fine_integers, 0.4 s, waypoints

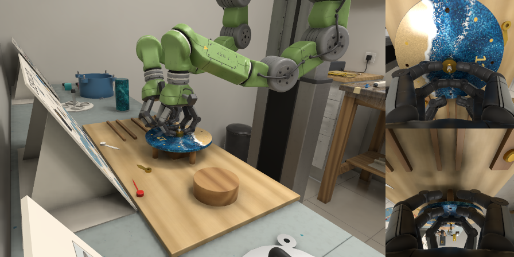R 484 -15 56, 1 43 -90, -100 2 0, 23, tips 18 -20 131, 18 19 130, -18 19 131, -18 -19 131. L 484 64 62, 0 0 -100, 100 -8 0, 20, tips 18 17 130, 18 -19 130, -18 -5 129, -18 5 129. Base. Camera 851 661 340, -54 -76 -35, -83 56 6
48373,-1532,5628,-19569,19956,4381,2302,1842,-1953,13108,1842,1949,13045,-1842,1925,13055,-1842,-1910,13051,48422,6365,6211,23115,21244,59,1973,1835,1689,13042,1842,-1884,12987,-1842,-532,12881,-1842,479,12910,0,0,0

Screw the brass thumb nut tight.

48342,-1521,5364,-19669,19970,4270,2310,1842,-1959,13107,1842,1989,13057,-1842,2115,13156,-1842,-2101,13191,48386,6350,6231,24024,20219,48,543,1837,183,12180,1842,319,11752,-1842,1384,11520,-1842,-1446,11531,-67,2,0
